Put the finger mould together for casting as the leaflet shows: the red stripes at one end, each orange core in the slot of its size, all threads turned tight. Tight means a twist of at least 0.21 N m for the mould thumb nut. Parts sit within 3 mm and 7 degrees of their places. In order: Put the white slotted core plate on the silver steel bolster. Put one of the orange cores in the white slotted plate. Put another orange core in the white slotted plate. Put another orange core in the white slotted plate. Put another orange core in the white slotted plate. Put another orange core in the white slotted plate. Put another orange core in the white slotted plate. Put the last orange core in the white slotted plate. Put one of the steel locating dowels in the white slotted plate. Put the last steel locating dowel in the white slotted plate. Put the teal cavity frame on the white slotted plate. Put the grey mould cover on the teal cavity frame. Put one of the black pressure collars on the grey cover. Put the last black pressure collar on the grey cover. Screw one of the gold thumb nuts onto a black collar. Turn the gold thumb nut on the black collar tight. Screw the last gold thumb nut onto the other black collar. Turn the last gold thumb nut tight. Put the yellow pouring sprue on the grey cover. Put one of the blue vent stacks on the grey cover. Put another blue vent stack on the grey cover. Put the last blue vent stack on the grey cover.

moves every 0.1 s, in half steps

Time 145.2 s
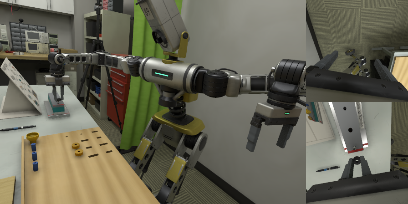C517 R377582481501600500582499558021e420527539 L588560362500600500406500467110e637519414

R475502534
R488504516
hold
hold
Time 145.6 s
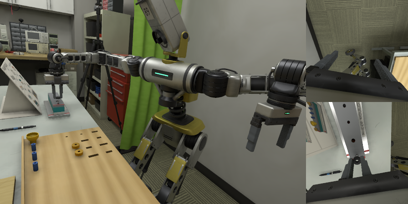C517 R374582486500600500582500558021e420527540 L588560362500600500406500467110e637519414

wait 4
R500502500
R500504500498500501500
R500508500
R500510500
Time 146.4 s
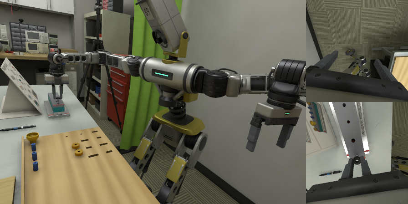C517 R374583486500600500582500558021e421526541 L588560362500600500406500467110e637519414

R500512500
R500512500
R500512500
R500512500
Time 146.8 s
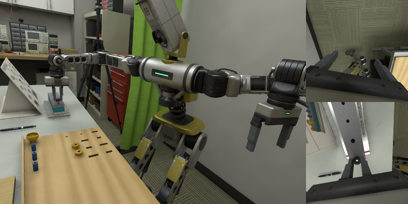C517 R374586486500600500582500558021e421527541 L588560362500600500406500467110e637519414

R500512500
R500512500
R500512500
R500512500
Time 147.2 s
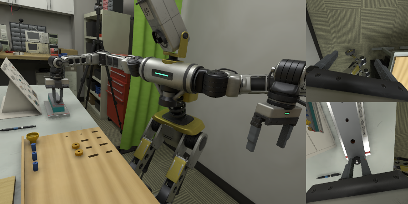C517 R374588486500600500582500558021e421527540 L588560362500600500406500467110e637519414

R500512500
R500510500
R500508500
hold
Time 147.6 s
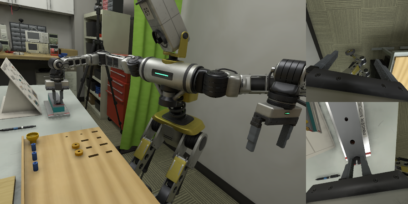C517 R374591486500600500582500558021e420527540 L588560362500600500406500467110e637519414

hold
hold
R500500500500500500513
hold
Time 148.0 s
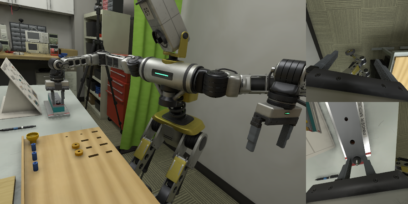C517 R374591486500600500582500558034e420527540 L588560362500600500406500467110e637519414

hold
hold
R501490498
R500472494
R503458474500504500500
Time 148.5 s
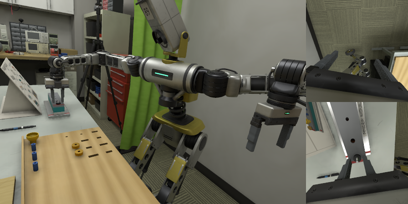C517 R374588485500600500582500558034e420527540 L588560362500600500406500467110e637519414

R506450442500510500500
R508452414500514500506
R510460399500518500500e457524431
R511470393500520500500
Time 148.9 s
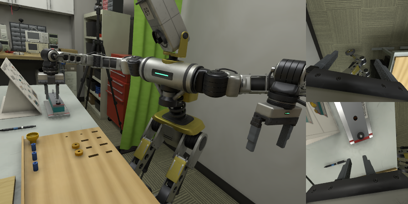C517 R376577466500600499588500548034e414531530 L588560362500600500406500467110e637519414

R510476391500520500500
R511486395500518500500
R511494401500516500500
R508506421500514500500
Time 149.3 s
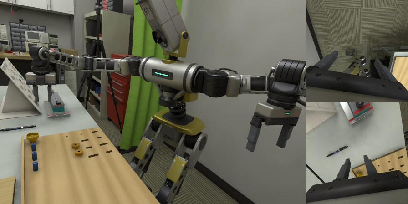C517 R378575447500600500593500537040e407535511 L588560362500600500406500467110e637519414

R504518449500510500500
R502520477
R502512491
hold
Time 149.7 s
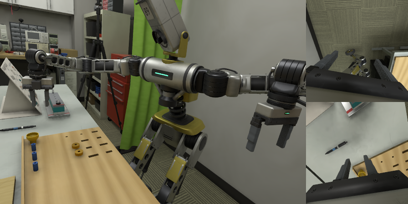C517 R378578439500600500595500533040e406537505 L588560362500600500406500467110e637519414

hold
hold
B500500503
B499500510
B498500521
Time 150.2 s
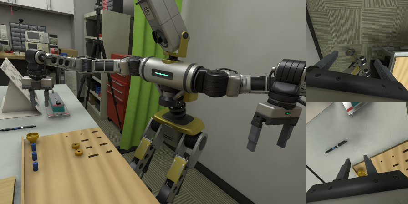C517 R379578438500600500594500534040e405537504 L589560363500600500406500466110e638519415

L502500501500498500500 B497500533
R501500498 B497500544
B496500554
B495500562
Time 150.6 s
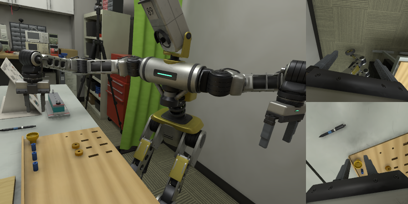C517 R384578420500600500589500545040e403537489 L603560372500600500411500454110e644519430

B494499569
B494499574
R499500498 B494499578
B494500579
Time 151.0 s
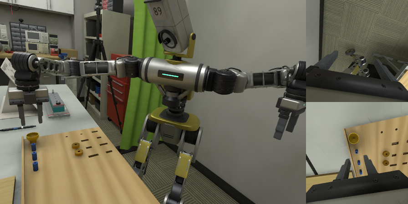C517 R399578392500600500577500563040e402537463 L623560393500600500423500436110e651519458

B494500580
L501500502 B494500578
B494499575
B495499570
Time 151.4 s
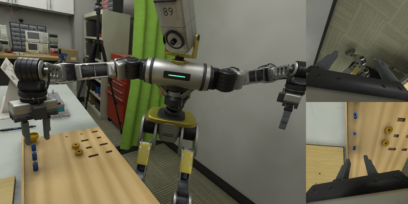C517 R422578366500600500561500580040e408537436 L639561419500600500440500420110e651519489

B495500564
B496500555
R501500502 B496500546
R499500502 L499498498 B497500536
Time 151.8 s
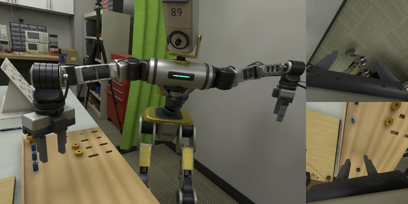C517 R441578351500600500546500589040e416537418 L647561439500600500455500411110e647519510

B498500525
R498500501 L499500498 B499500513
R496500501 L499500496
L499500498
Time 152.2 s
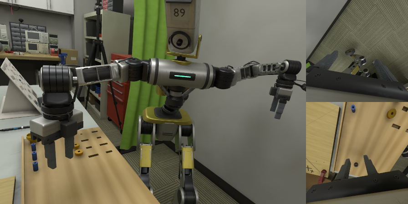C517 R447578348500600500542500591040e419537413 L648560445500600500459500409110e646519516

R500500500
hold
hold
R508502493500502500500
R518508484500506500500
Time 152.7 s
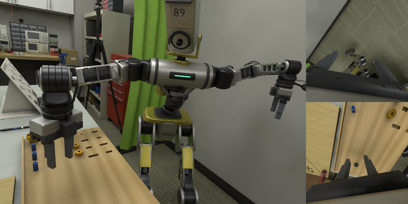C517 R447578348500600500543500590040e419537413 L648560445500600500459500409110e646519516

R531526472500508500500
R540544466500512500500
R545560462500514500500
R547564459500514500500
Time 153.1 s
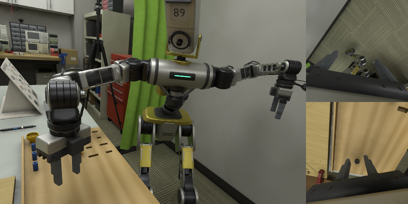C517 R455586341500600500550500587040e426541406 L648560445500600500459500409110e646519516

R543564462500512500500
R537558469498510501500
R525546478498508501500
R515530485
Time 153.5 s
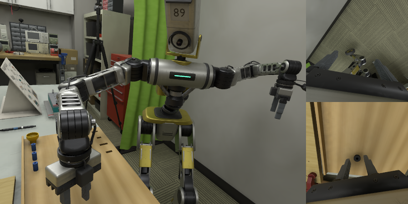C517 R463599334500600500556500583040e434546400 L648560445500600500459500409110e646519516

R507514494
hold
hold
R500500500
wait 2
